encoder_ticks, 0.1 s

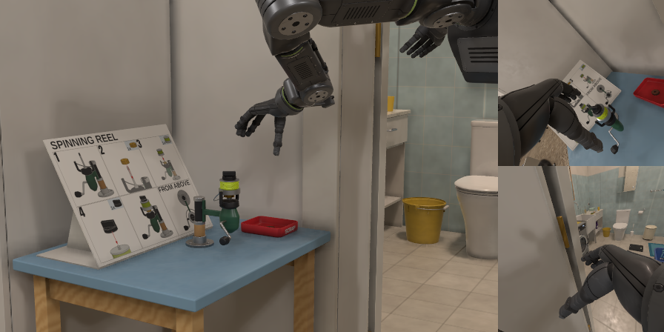R joints 134 34 -132 139 -136 75 2, 491 -103 460, 59 47 -66, 64 -77 2, 81, tips 13 -10 103, 18 89 104, 3 90 105, -11 90 102, -24 88 86. L joints 65 88 -101 133 -2 -58 97, 435 363 258, 32 13 -94, -92 -20 -34, 81, tips 13 10 103, 17 -88 105, 3 -89 105, -11 -90 102, -23 -88 86. Torso joints 849. Base. Camera -831 1138 437, 85 -50 -16, -51 -86 0
3574,2433,550,3631,497,2902,2075,81,13,-10,103,18,89,104,3,90,105,-11,90,102,-24,88,86,2788,3052,896,3562,2021,1391,3149,81,13,10,103,17,-88,105,3,-89,105,-11,-90,102,-23,-88,86,849,0,0,2048

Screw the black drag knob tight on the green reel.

done
